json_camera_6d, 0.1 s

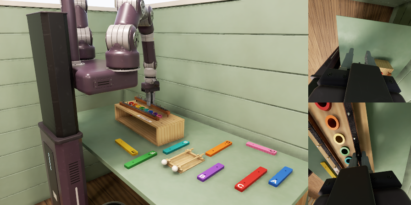R -20 5 1336, 0 96 30, 84 -16 53, 15. L -464 -155 1449, 0 96 30, 80 -17 57, 37. Base. Camera 1298, 0 -95 -30
{"right": {"position": [-0.020, 0.005, 1.336], "rotation": [-0.550, -0.246, 0.798, 0.835, -0.163, 0.525], "gripper": 0.015}, "left": {"position": [-0.464, -0.155, 1.449], "rotation": [-0.595, -0.239, 0.768, 0.804, -0.175, 0.568], "gripper": 0.037}, "base": [0.000, 0.000, 0.000]}

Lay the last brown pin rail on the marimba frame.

{"right": {"position": [-0.020, 0.007, 1.337], "rotation": [-0.550, -0.246, 0.798, 0.835, -0.163, 0.525], "gripper": 0.000}, "left": {"position": [-0.464, -0.155, 1.449], "rotation": [-0.595, -0.239, 0.768, 0.804, -0.176, 0.568], "gripper": 0.037}, "base": [0.000, 0.000, 0.000]}
